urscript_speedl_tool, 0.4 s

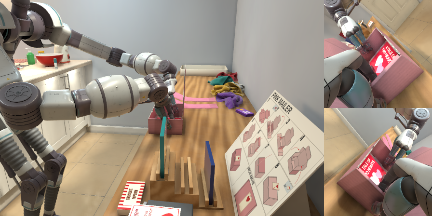R 27 426 1041, 31 95 7, 8 -10 99, 4, tips 21 44 153, 29 68 154, 6 69 154. L 64 435 1263, 32 93 -16, 15 11 98, 17, tips 21 -34 153, 30 -71 154, 6 -72 154. Base. Camera 476, 0 32 95, 100 1 0

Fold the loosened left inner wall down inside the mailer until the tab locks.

speedl(in_tool([0.000, 0.000, 0.000, 0.00, 0.00, 0.00]), a=5) # right
rq_move(255) # right
set_thumb([0.000, 0.000, 0.000]) # right
set_index([0.000, 0.000, 0.000]) # right
set_middle([0.000, 0.000, 0.000]) # right
speedl(in_tool([0.006, 0.000, 0.018, -0.07, -0.01, 0.00]), a=5) # left
rq_move(218) # left
set_thumb([0.000, 0.003, 0.000]) # left
set_index([0.000, -0.004, 0.001]) # left
set_middle([0.000, 0.003, 0.000]) # left
set_base([0.000, 0.000, 0.000])
